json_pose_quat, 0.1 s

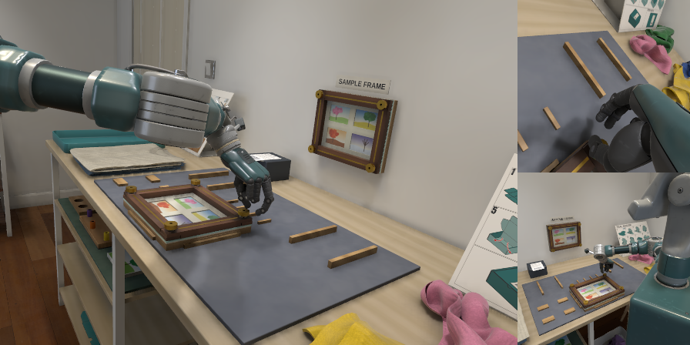R 505 -462 872, 5 -2 -100, 3 -100 2, 21, tips 21 35 120, 23 73 126, 6 71 125, -10 41 65, -21 39 60. Base. Camera -231 -836 1188, 86 43 -27, 47 -88 10
{"arm": {"position": [0.505, -0.462, 0.872], "rotation": [0.008, 1.000, 0.013, 0.023], "gripper": 0.021, "thumb": [0.021, 0.035, 0.120], "index": [0.023, 0.073, 0.126], "middle": [0.006, 0.071, 0.125], "ring": [-0.010, 0.041, 0.065], "little": [-0.021, 0.039, 0.060]}, "base": [0.000, 0.000, 0.000]}

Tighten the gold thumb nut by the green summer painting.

{"arm": {"position": [0.501, -0.455, 0.865], "rotation": [0.004, 1.000, 0.019, 0.014], "gripper": 0.052, "thumb": [0.003, 0.004, 0.123], "index": [0.023, 0.072, 0.126], "ring": [-0.010, 0.040, 0.066]}}
